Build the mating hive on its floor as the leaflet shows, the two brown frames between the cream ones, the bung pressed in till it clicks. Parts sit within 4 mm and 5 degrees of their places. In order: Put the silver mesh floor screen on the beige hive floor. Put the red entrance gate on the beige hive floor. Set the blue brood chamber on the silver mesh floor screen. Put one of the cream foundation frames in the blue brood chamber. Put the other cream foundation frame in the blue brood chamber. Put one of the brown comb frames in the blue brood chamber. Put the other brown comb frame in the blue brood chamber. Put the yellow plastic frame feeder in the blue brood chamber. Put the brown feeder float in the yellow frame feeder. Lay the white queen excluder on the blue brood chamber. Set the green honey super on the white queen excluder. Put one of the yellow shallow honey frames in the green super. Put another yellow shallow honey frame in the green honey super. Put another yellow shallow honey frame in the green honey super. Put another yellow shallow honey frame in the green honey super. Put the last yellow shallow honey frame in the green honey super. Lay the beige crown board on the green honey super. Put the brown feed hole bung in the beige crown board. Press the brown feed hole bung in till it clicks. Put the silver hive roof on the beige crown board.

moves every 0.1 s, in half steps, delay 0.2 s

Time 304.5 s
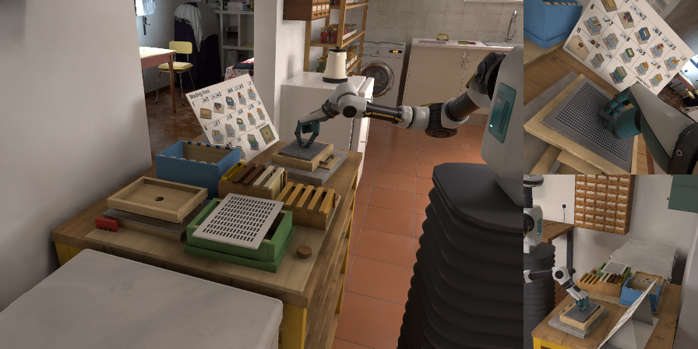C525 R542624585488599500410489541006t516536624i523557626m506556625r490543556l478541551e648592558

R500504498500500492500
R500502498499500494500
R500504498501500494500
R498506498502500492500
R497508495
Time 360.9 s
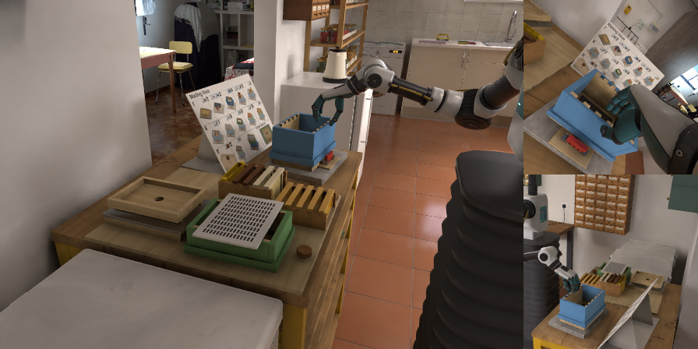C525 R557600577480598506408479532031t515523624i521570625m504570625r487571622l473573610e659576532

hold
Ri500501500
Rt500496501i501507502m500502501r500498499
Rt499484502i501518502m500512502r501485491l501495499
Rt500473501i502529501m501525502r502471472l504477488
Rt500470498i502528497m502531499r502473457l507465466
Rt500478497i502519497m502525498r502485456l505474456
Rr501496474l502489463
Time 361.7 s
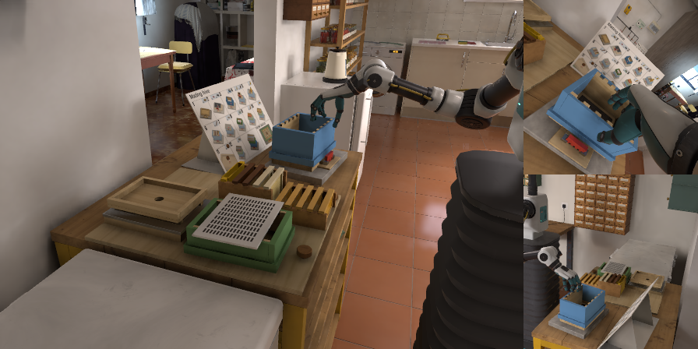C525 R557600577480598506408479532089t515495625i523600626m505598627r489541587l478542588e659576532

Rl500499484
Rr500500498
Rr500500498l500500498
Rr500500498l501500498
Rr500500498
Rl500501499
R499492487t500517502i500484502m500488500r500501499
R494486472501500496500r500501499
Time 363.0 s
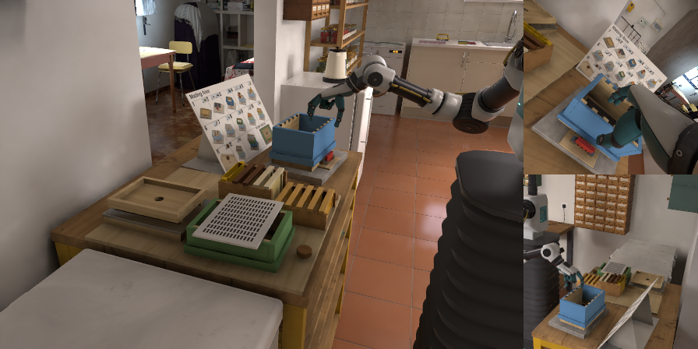C525 R555596566485599506407484532066t515506625i524587626m506590625r490540566l479539560e654582528

R493502400498500489500t500510500i500488500m500488500
R492512404496500491500t500509500i500487500m500488500
R493520410496500491500t500509500i500494500m500488500
R494522425496500491500t500510500i500494500m500495500
R496522444497500493500t500504500i500496500m500495500
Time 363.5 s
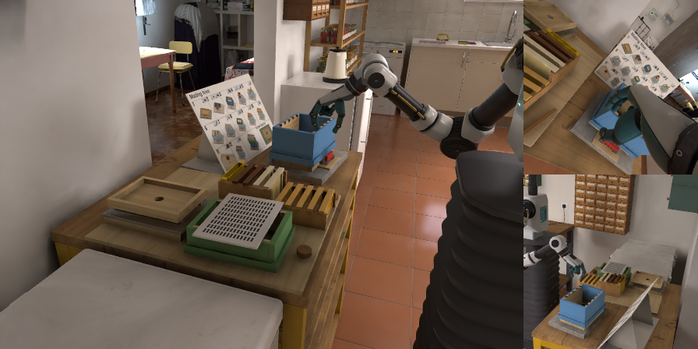C525 R553597542494600503406493533033t515521625i524569626m506571626r490540566l479539560e640597509

R497514467i500498500m500499500
R499506485t501507498i499495499m500494499r500500499l500500499
Rt500501500i500499500m500499500
Rt501508498i499496499m500496499
Rt500499500i500501500m500501500r500500501
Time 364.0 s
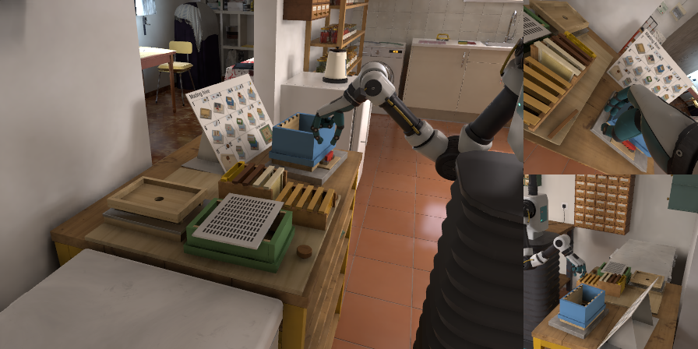C525 R552601532497600502406497533018t515530624i524563625m506563625r490540566l478539559e635601499

Rt500499500i500501500r500500501l501500501
B504507500
R501496496 B512518500
B521530499
R486496489500500498500 B527540499
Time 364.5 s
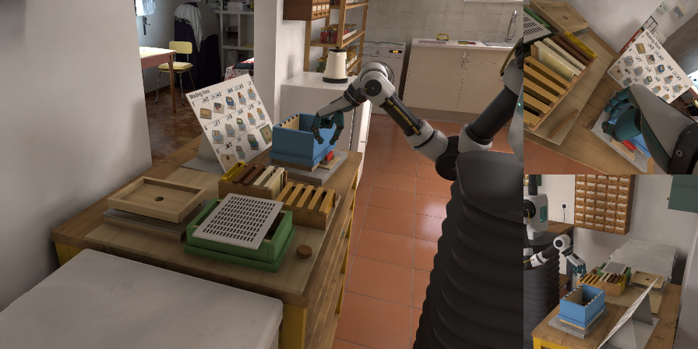C525 R552601532497600501406497533018t515530624i523563625m506563625r490540566l479539560e632601496

B532548499
B534551499
B533549499
B529544499
B524536499
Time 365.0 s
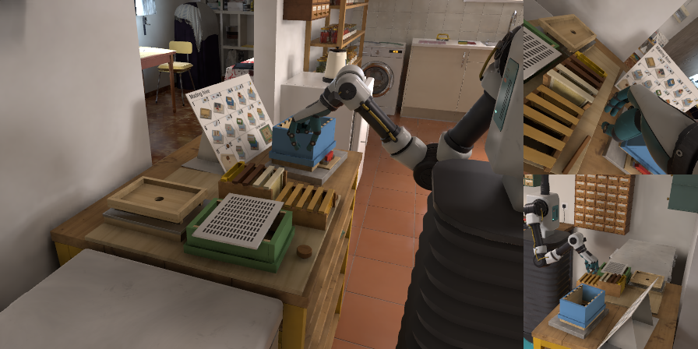C525 R528601514498600502406497533018t515530624i523563625m506564625r490540567l479539560e608601479

B517524500
B508511500
R507498504
hold
hold
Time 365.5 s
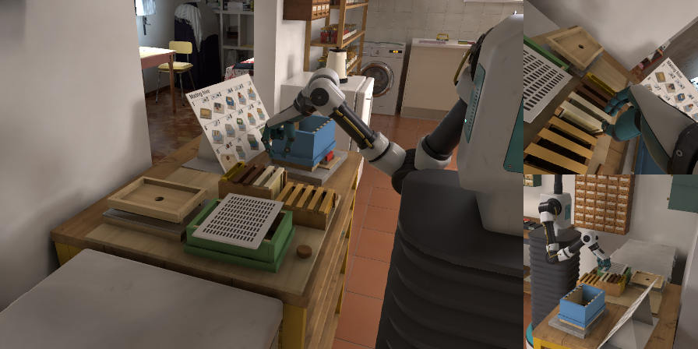C525 R515601505498600502406497534018t515530624i523563625m506564625r490540567l479539560e599601473

hold
hold
hold
hold
hold
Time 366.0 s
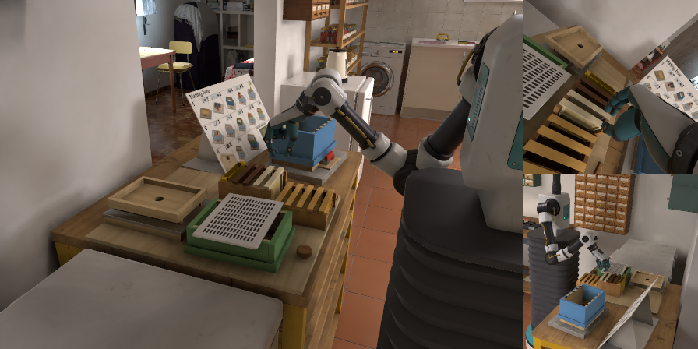C525 R516601506498600501406497534018t515530624i523563625m506564625r490540567l479539560e598601472

hold
hold
R496508483500500498500
R491520467498500498500
R488526463498500498500
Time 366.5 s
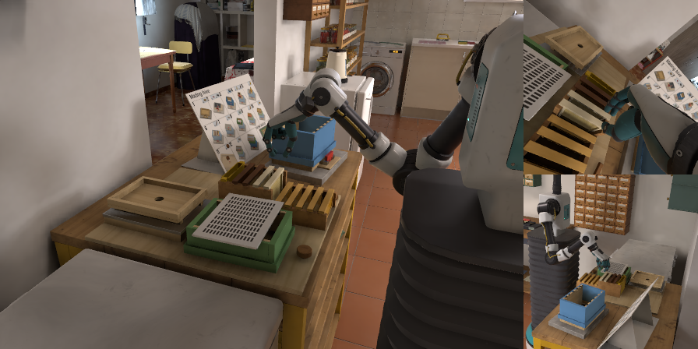C525 R516601506498600502406497534018t515530624i523563625m506564625r490540567l479539560e597602470

R489524467499500496500
R494514478
hold
hold
hold
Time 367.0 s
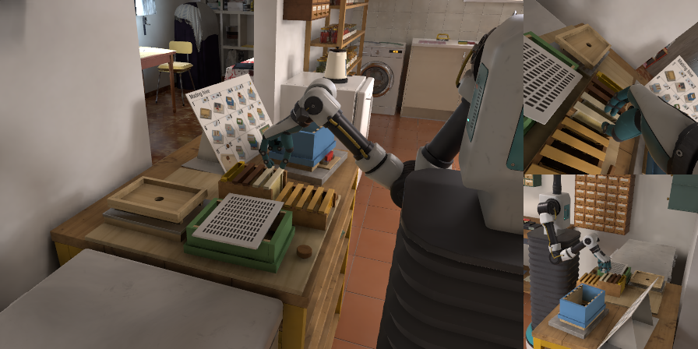C525 R514607499500600500406500534018t515530624i523563625m506564625r490540567l479539560e594604461

hold
hold
hold
R498514498
R497530497500500502500
R499538496
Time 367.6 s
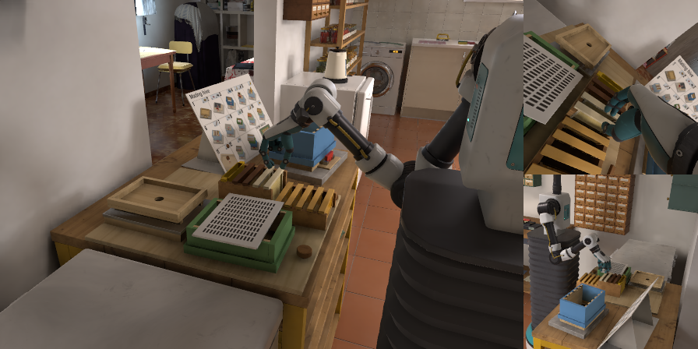C525 R514608499500600500406500534018t515530624i523563625m506564625r490540567l479539560e594604461

R501532496
R505520495
R510508494
R511502494
R509500496
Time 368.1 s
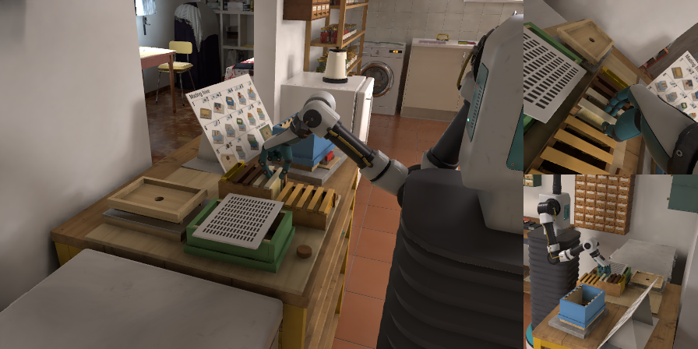C525 R514615498499600500406499533018t515530624i523563625m506563625r490540567l479539560e598606458

hold
R501498496
hold
hold
hold
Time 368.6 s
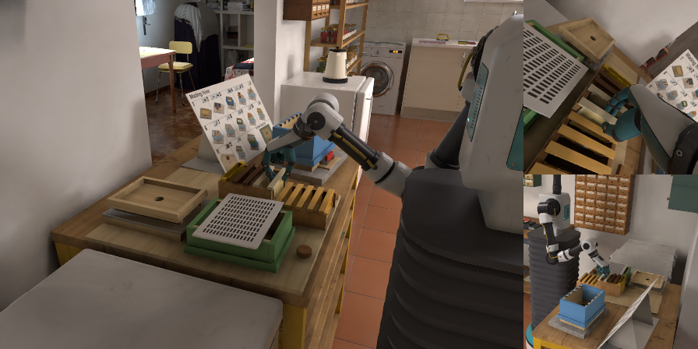C525 R515616498499600500406499534018t515530624i524563625m506563625r490540567l479539560e599606458

Rt500504500i500495500m500496500
hold
Ri500495500m500495500
Rt500499500i500499500m501500500
Rt501510497i499495498m500496498r500500498l500500499
Rt502520493i498491496m499492496r500500497l500500497
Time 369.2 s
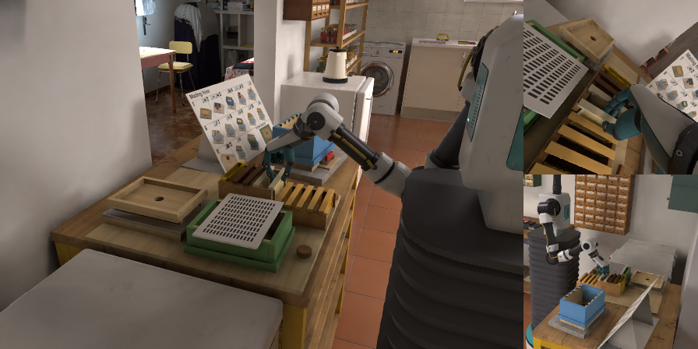C525 R515616498499600500406499534014t515531624i524560626m506560626r490540567l479539560e599606458

Rt503527489i498488495m499488494
Rt503525490i498488495r500500497l501500497
R500488498i498487495r500500497l501500497
R500472498r500500497
R500450498r500500497l500500498
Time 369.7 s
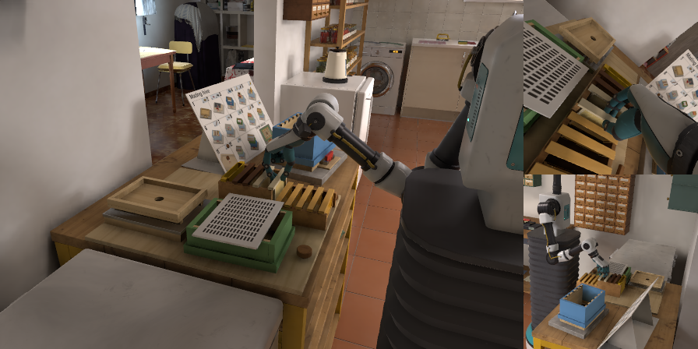C525 R515615498500600500406500534010t515534624i523559625m507560625r490540562l479539556e599606458

R500428498r500500497l500500498
R498412498
R498404498r500501497l500501498
R498412508500508500500
R497428526500520500500
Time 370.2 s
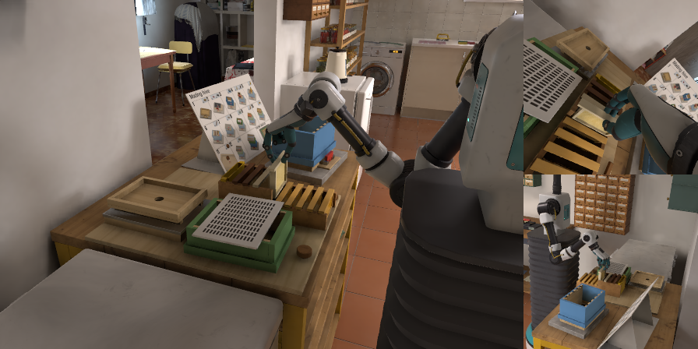C525 R515598498499600500406499534010t515534624i523559625m507560625r491540559l479540553e590602463

R497446544500532500500
R496460554500536500500r499501499l500501499
R498468559502540500500
R498474559502540500500
R498478559502538498500r500502499
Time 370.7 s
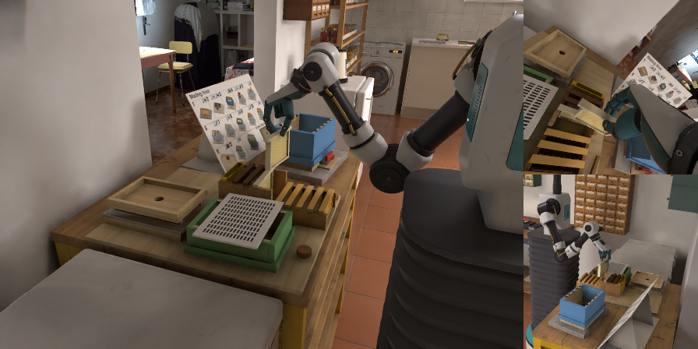C525 R514585510499600500418499557010t515534624i523559625m507560625r490541557l478541551e582595471

R499478561502538498500
R503480562502540498500
R503482560502540498500
R505482560503538497500
R506480559502538498500
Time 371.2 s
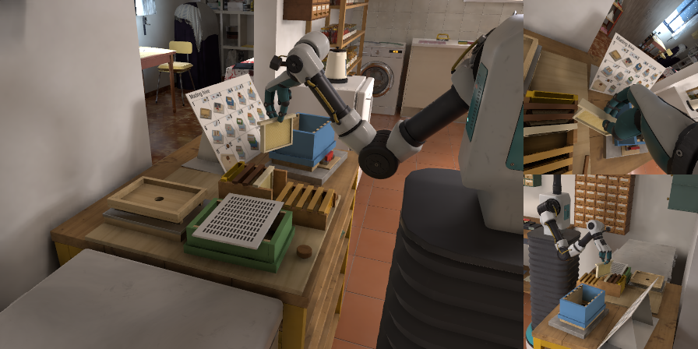C525 R514580528501600501445500584010t515534624i523559625m507560625r490543556l478541551e576589478

R508480559502540498500
R508482557502540500500
R509482555504538501500
R511482554504538501500
R514482550502540500500
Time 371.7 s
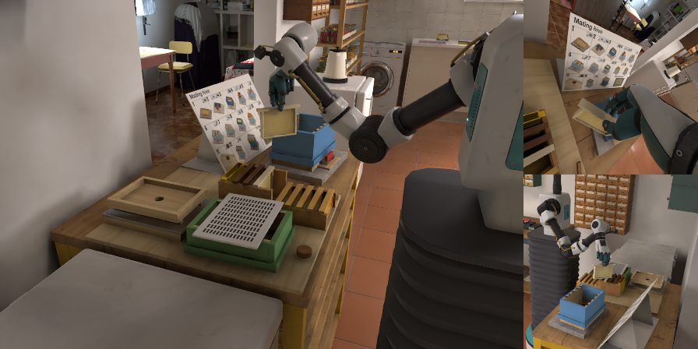C525 R516577542502600502474499596010t515534624i523559625m507560625r490543556l478541551e571581483

R516484548502540500500
R519488547502538500500
R523490546502538502500
R527492545502540502500
R532496544502540502500
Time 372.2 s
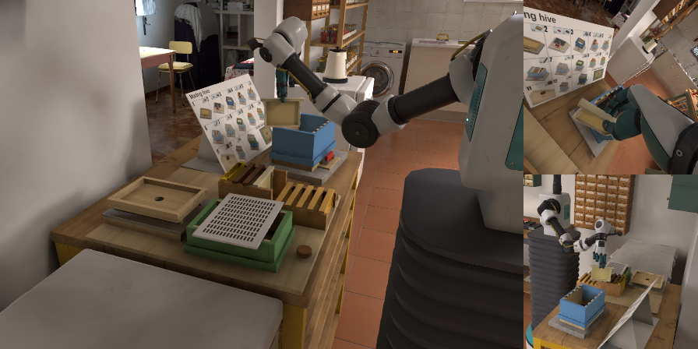C525 R521574557501600502512498599010t515534624i523559625m507560625r490543556l478541551e568573488

R534504540500538502500
R541508539498536502500
R540510533498532502500
R534508524500524502500
R524506511500516500500
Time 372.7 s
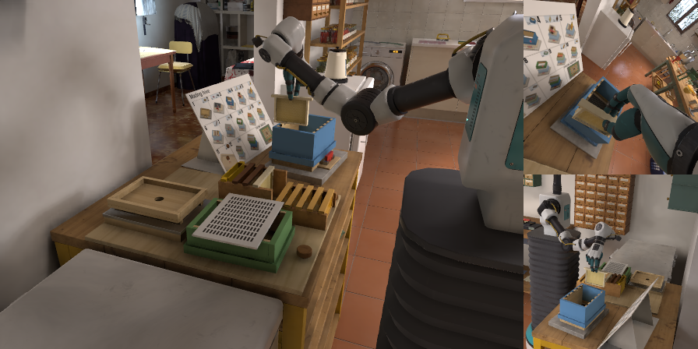C525 R530577567500600500543500591010t515534624i523559625m507560625r490543556l478541551e569567494

R512502503
hold
hold
hold
hold
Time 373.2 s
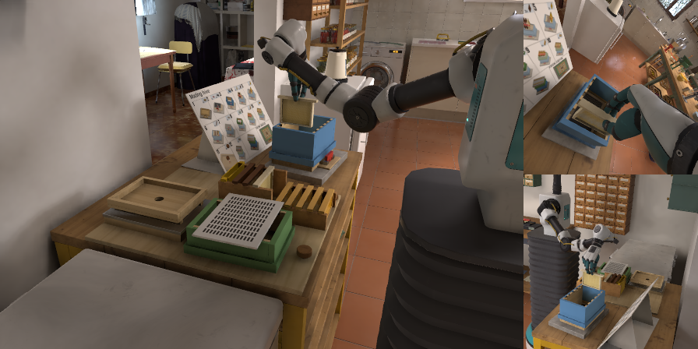C525 R532578568500600500547500588010t515534624i523559625m507560625r490543556l478541551e570567495

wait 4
R503496495
hold
hold
hold
R507510504502502500500
R512526509502504498500
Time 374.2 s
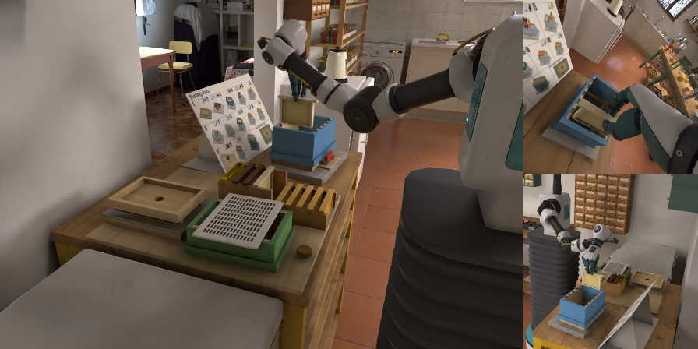C525 R532578568500600500547500588010t515534624i523559625m507560625r490543556l478541551e570567495

R511548506
R504562501
R500572498502500500500
R501568496
R501556496
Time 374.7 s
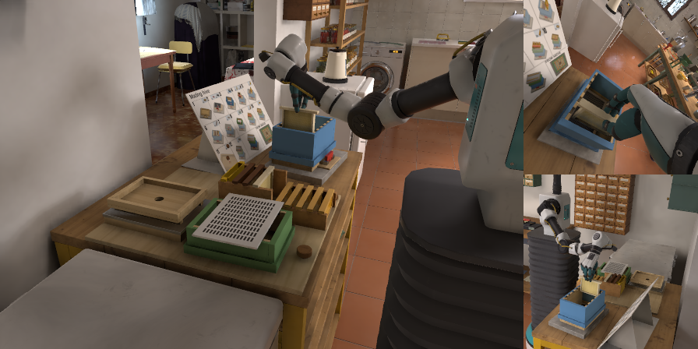C525 R534591570501600501548498588010t515534624i523559625m507560625r490543556l478541551e574573494

R503540497
R503520497
hold
hold
hold
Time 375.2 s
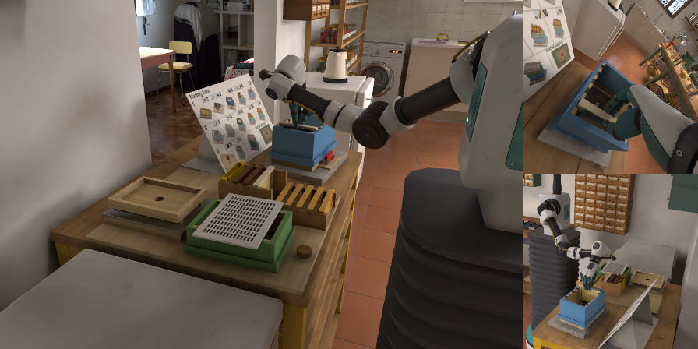C525 R534601570501600502548498588010t515534624i523559625m507560625r490543556l478541551e576577492

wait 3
R495496497
R491498494500502500500
R493502494i498488496
R499506496
R504504501
R505502503
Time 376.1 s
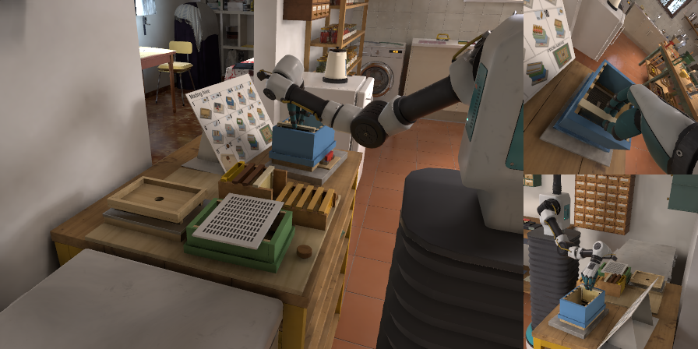C525 R532602570501600502549498587010t515534624i523559625m507560625r490543556l478541551e575576492

R507502508
R507504508
R510502502
R511502494
R510502492
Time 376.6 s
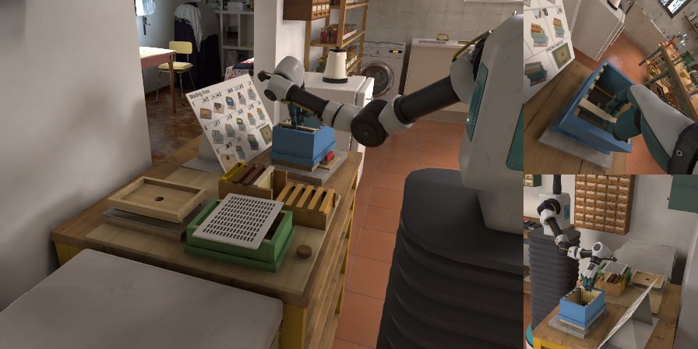C525 R533602571501600501549498587010t515533624i523558625m507559624r490543556l478541551e575576492

R504500491
R500498490
R498498489
R501494496
R502496500
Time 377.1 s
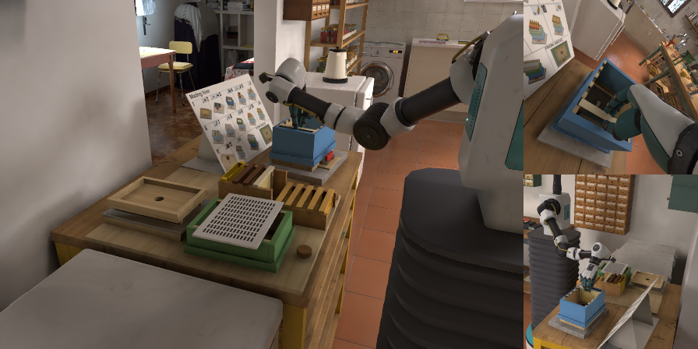C525 R534603570501600501549498587010t515534624i523559625m507559625r490543556l478541551e577577492

hold
R498498500
hold
hold
hold
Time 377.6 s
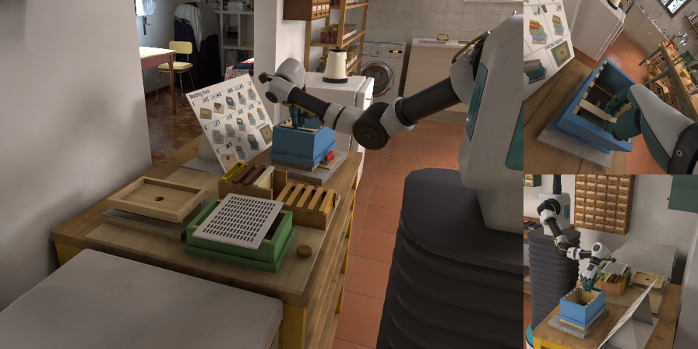C525 R533604570501600501549498587010t515534624i523559625m507559625r490543556l478541551e576577492

Rt503519493i499491497m499491496
Rt501507498i500497499m500497499
Rt500499500i500501500m500501500
Rt500498500i499502500m500502500
hold
Ri500501500
R501492496
R501476496
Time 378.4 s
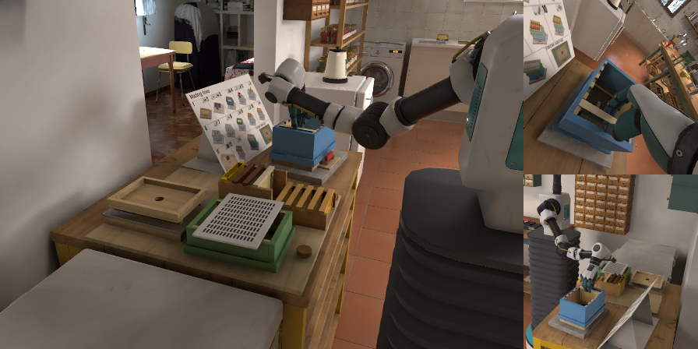C525 R533604570501600501549498587014t515532624i523561625m506562625r490543556l478541551e576577492

R501460494500498500500t500499500
R496452483500488500500i500501500r500500501l500500501
R486458468500478500500r500498504l500500503
R481470457500468498500m500501501r500499503l500499503
R476484450498464498500t500500501r500498506l501498505
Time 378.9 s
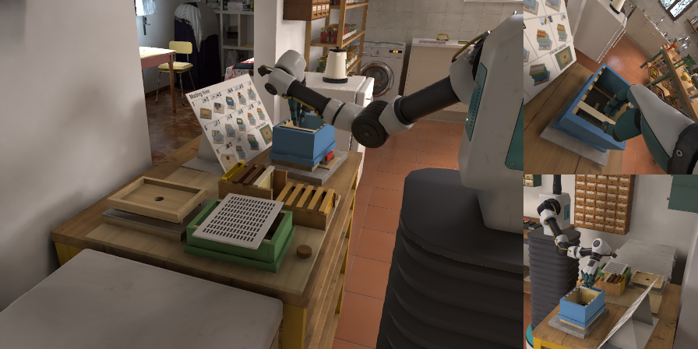C525 R532596567501600501542498591016t515531624i523562626m506562625r490542557l478541552e576577492

R475494446498462500500m500501500r500499505l500499503
R475498444498460500500r500500504l500500503
R477502444498460500500r500500502l500500502
R478504442498458500500r500500502
R478506442498458500500
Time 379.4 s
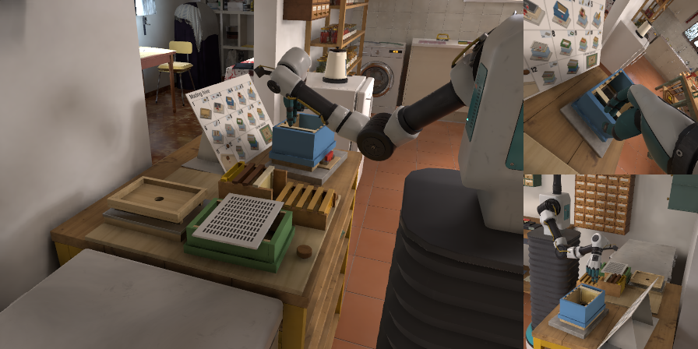C525 R525594554502600501509499600017t515531625i523562626m506563625r490541564l478540557e579584486

R478508442500460500500r500500502l500500501
R478510442498460500500
R480512442498460500500
R480510442498460502500l501500501
R480512440500460502500
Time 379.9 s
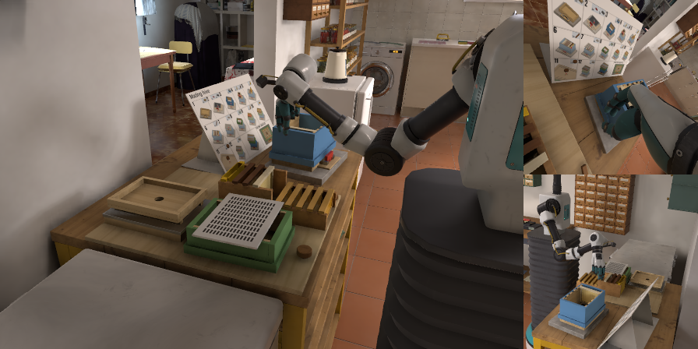C525 R519598540502600501473500596017t515531625i523562626m506563625r490541566l478540559e583591480

R480510440500460502500
R480510439498460500500
R480510440498460500500
R480510440498460502500
R482510441500460502500
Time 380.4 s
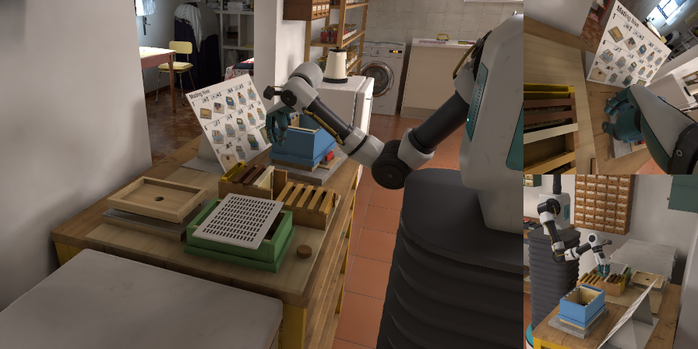C525 R513602524502600500438501578017t515531625i523562626m506563625r490541566l479540559e585597472

R482508441500460502500
R484508441500460502500
R484508439500460502500
R484510441500462500500
R484510443500464500500
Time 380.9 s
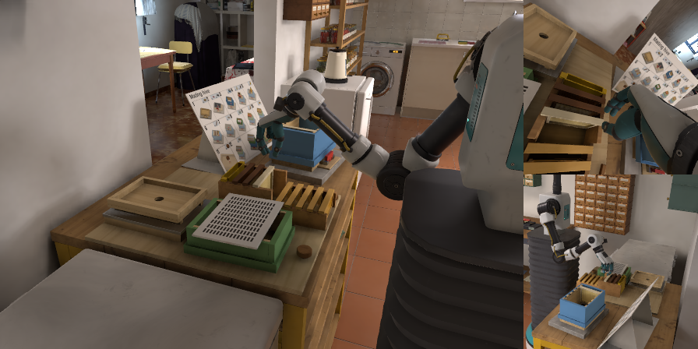C525 R509604510500600501416500554017t515531625i523562626m506563625r490541566l479540559e587600465

R485508454498470502500
R491504465498478502500
R496500481500488502500
hold
R500498498500500500500
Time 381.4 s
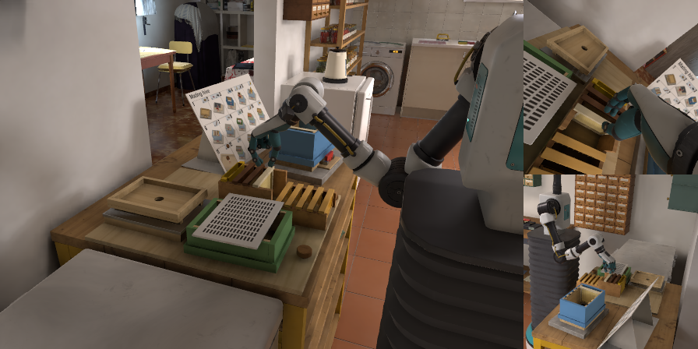C525 R506607500500600500406500534017t515531625i523562626m506563625r490541566l479540559e586602460

hold
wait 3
R502512500
R502530502
R502538500498502500500
R502532498
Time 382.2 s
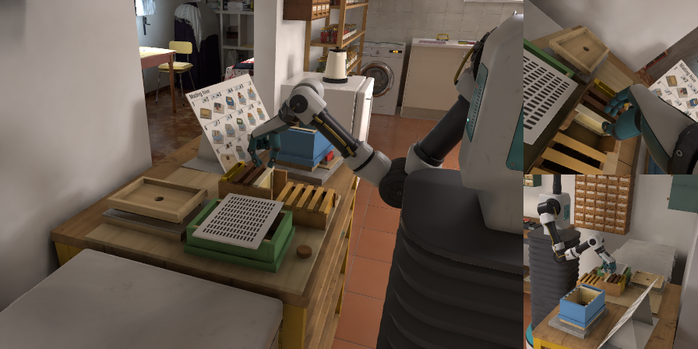C525 R506609501500600500406500534017t515531625i523562626m506563625r490541566l479540559e588602460

R507520497500500500500
R511510494
R511502494
R508500493
hold
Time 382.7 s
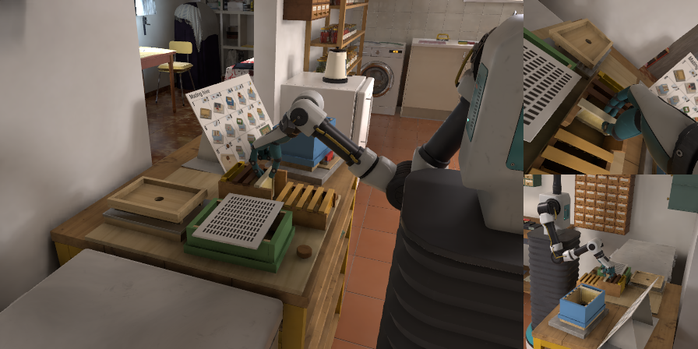C525 R507615501500600499406500534016t515531625i523563626m506563625r490541566l479540559e591604459

R503498497
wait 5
R498498498
hold
R500498498m500500501
hold
Rm500501501
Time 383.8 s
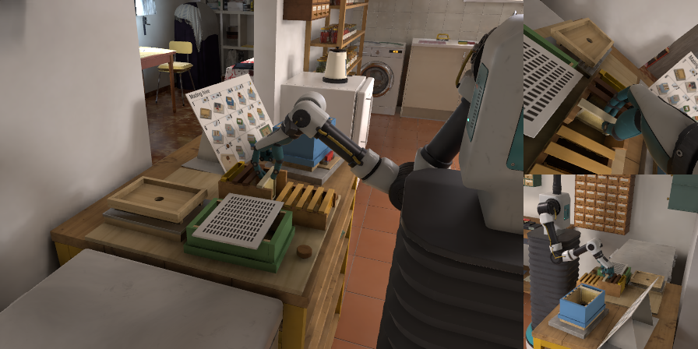C525 R508616501500600499406500534016t515531625i523563626m506563626r490541566l479540559e592604459

hold
Rt500506500i500495500m500494500
hold
Rt500506500i500494500m500494500
Rt501507498i500497499m500497498
R500498498t502518494i499493497m499492496r500500497l500500498
Rt503527489i498488495m499488493
R500488498t503528487i497487494m499487493l500500497
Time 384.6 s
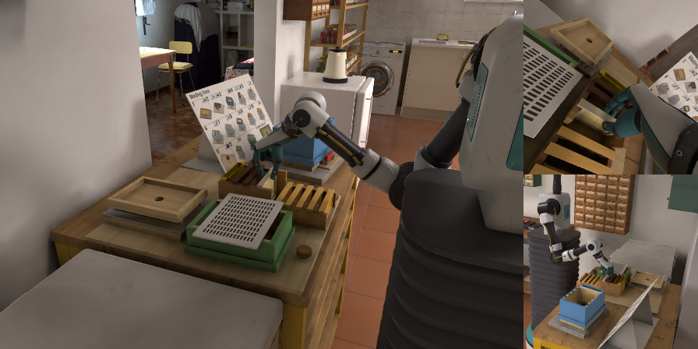C525 R508616501500600499406500534011t515533625i524560626m507560626r490541566l479540559e592604459

R500472498t503529488i497485495m499485493r500500497
R498448498l501501498
R500426498r500500497l501501498
R500410498r500500497l501501498
R500406498
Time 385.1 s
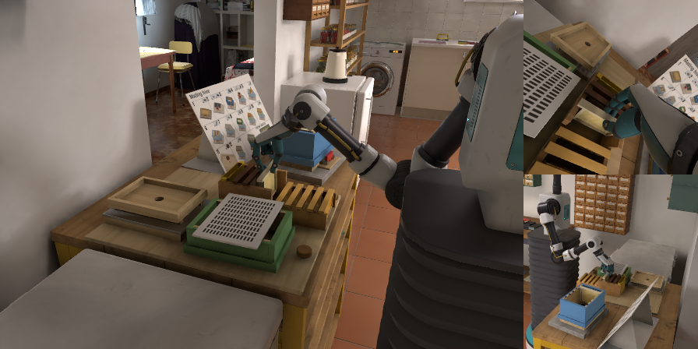C525 R508607501500600499406500534010t515534625i524559626m507560626r490541561l479540555e588602461

R503410515500508498500r500500497l500500498
R508420547502520498500
R515434573502530498500t504528488r499501498l499500498
R520444588503536497500
R523454593503538497500
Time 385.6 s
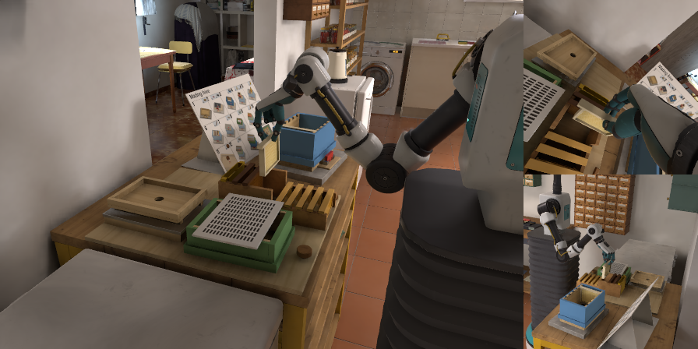C525 R509586509501600501411500545010t515534625i524559626m507560626r490541558l479541553e580594472

R527460594503538497500r500501499l500501499
R530466590503538497500
R534468589501540496500
R536472588501540496500
R541476586500540498500
